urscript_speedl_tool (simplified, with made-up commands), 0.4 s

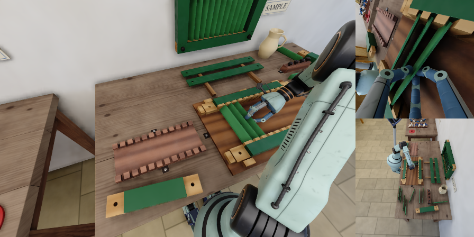R 329 495 359, -71 65 -25, 61 76 23, 5, tips 0 -13 146, 6 7 145, -7 7 144. Base. Head -20 54. Camera 520, 0 81 58, 100 0 0

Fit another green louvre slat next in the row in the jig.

speedl(in_tool([0.000, 0.000, 0.000, 0.00, 0.00, 0.00]), a=5)
rq_move(201)
set_thumb([0.000, -0.034, 0.001])
set_index([0.039, 0.016, 0.005])
set_middle([-0.037, 0.016, 0.006])
set_base([0.000, 0.000, 0.000])
set_head([0.00, 0.00])
